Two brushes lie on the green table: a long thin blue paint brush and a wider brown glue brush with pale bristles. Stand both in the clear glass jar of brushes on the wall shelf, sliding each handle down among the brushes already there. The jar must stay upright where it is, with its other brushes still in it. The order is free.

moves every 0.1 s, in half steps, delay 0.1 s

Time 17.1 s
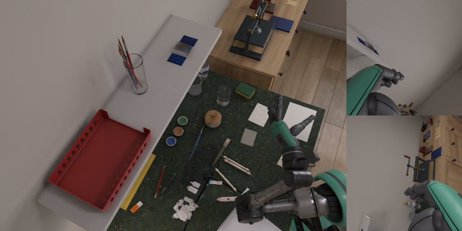C559 R692706429402493517514537592096t515488623i521606624m504606625r487607622l472604602e776771416 L580705381557498582581520445096t515512623i521394624m504394625r487393622l472396602e549794327

hold
Lm500502500
Li498500500m500519499r500511501l500502501
Li496500500m500544485r500542494l502524507
Li495500500m501555462r502564467l506554496
Lm502541456r503551448l507561468
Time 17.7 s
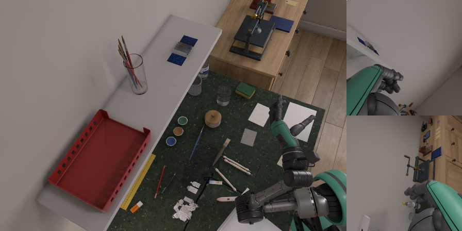C559 R692706429402493517514537592096t515488623i521606624m504606625r487607622l472604602e776771416 L580705381557498582581520445076t515512623i517395624m505447600r488450603l476437606e549794327

Li498500500m502518469l505539455
Lm501504487r501504479l501511465
Lm501501493l500499483
Li500501500r500499495
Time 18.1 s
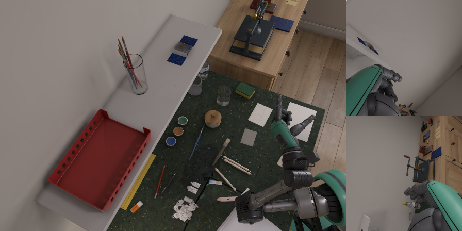C559 R692706429402493517514537592096t515488623i521606624m504606625r487607622l472604602e776771416 L580705381557498582581520445072t515512623i516395624m506456576r490461570l478461562e549794327

L497510503496500502500t500494501i500506501l501500497
L492526509489498506500t500489501i500511501m500500499
L487548515482498511500t500488501i500514498r500500499
L481564521478498515500t500489499i499514492
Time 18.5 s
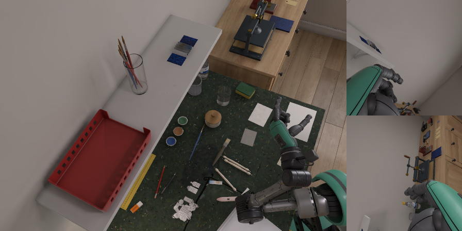C559 R692706429402493517514537592096t515488623i521606624m504606625r487607622l472604602e777771416 L578713383556508583581519444053t515501624i516410624m507456575r490460566l479461560e549796328

L479576526473496518500t500489494i500514485
L476582529468496520500t500487485i501512485
L477586531466496520500t500489484i501510491
L476586529466496520500t501492488i501508497
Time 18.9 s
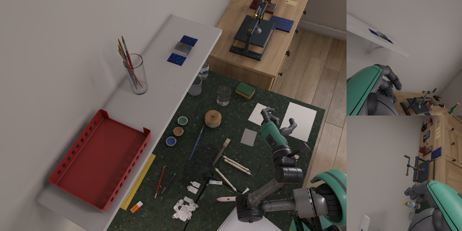C559 R692706429402493517514537592096t515488623i521606624m504606625r487607622l472604602e777771416 L573730389551532580580517442029t516485610i516425608m507456575r490460566l479461560e551803330

L476586529467494521500t501491495i500503500
L477586531467494521500t500497498i500503499
L477588531467496521500t500495499
L477588531466496520500i500501500e506514467
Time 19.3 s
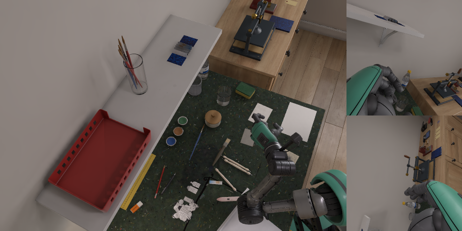C559 R692706429402493517514537592096t515488623i521606624m504606625r487607622l472604602e777771416 L567749395543557571579514441021t516479606i517429607m507456575r490460566l479461560e553808329

L477588531466496520500t500498500e505508462
L477588531466494523500i500503500m500500499r500500499l500500499
L479588532467494521500t500499500i500501500
L477588534467494521500t501498499i501503499
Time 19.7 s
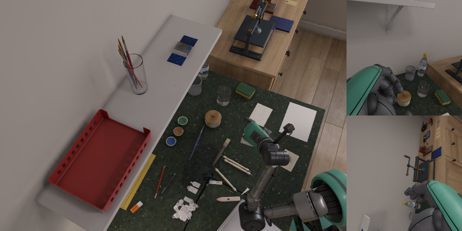C559 R692706429402493517514537592096t515488623i521606624m504606625r487607622l472604602e777771416 L563766400532575558580512441019t516477606i517431608m507456574r490460566l479461559e554810323

L477588534467496521500t501500500i500499500
L477590534467496521500m500500501r500500501l500500501
L477590534468496520500
L477590534468494520500
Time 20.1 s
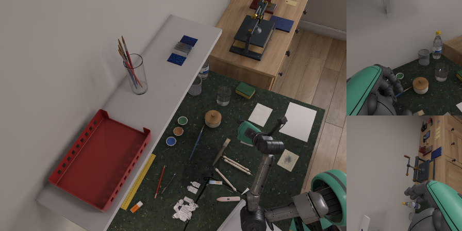C559 R692706429402493517514537592096t515488623i521606624m504606625r487607622l472604602e777771416 L557787407518591537580508440019t517477606i517430608m507456575r490460566l479461560e554810319

L477590534467494521500
L479590535467496521500
L482582529470496518500e483434489
L484566523475496515500
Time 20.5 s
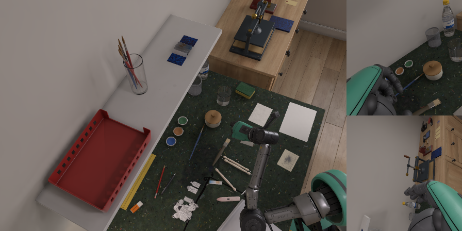C559 R692706429402493517514537592096t515488623i521606624m504606625r487607622l472604602e777771416 L552803412505598517581506441019t517477606i517430608m507456575r490460567l479461560e552800317

L487556520481496512500
L485552519484498512500e493360496
L484552518482496511500e505318507
R501498499 L487550518481496512500e516330536
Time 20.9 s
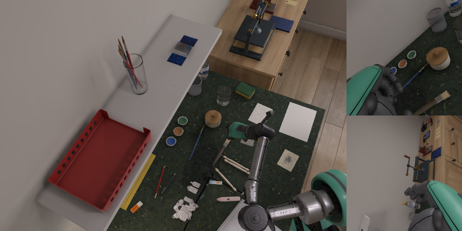C559 R692706429402493517514537592096t515488623i521606624m504606625r487607622l472604602e777771416 L548816415495600501582504443019t517477606i517430608m507456575r490460567l479461560e550772316

L491556522481498512500
L486564528479498514500
L480580531472496515500
L482584532471496517500
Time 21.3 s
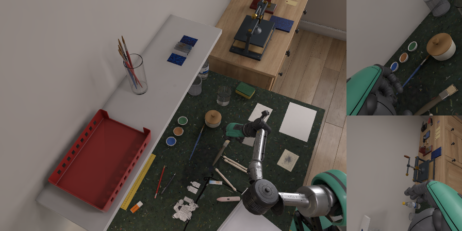C559 R692706429402493517514537592096t515488623i521606624m504606625r487607622l472604602e777771416 L545828420487598486583503444019t517477606i517430608m507456575r490460567l479461560e554753333

L484576529475498515500
L487558523482498514500
L489542515486498509500
L495524506
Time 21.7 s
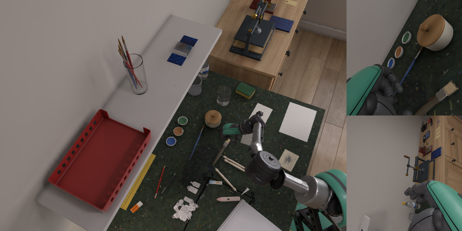C559 R692706429402493517514537592096t515488623i521606624m504606625r487607622l472604602e777771416 L542841424479593471583502445019t517477606i517430608m507456575r490460567l479461560e559751353

L499508501499500501500
hold
hold
hold
